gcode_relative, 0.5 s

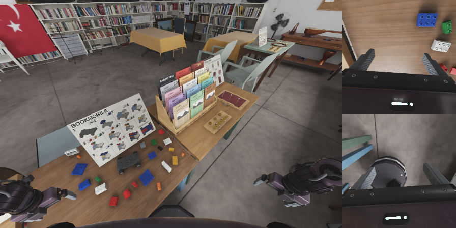R 236 -451 105, 0 0 -100, -63 -77 0, 110. L 188 482 98, 0 0 -100, 57 -82 0, 110. Base. Head 0 46. Camera 131 0 719, 70 0 -72, 0 -100 0

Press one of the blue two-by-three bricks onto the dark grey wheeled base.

T1 G91 G1 X0.7 Y0.1 Z-0.1
T2 G91 G1 X82.5 Y-12.2 Z-26.8 A-0.1 B-0.2 C3.8 S62.1
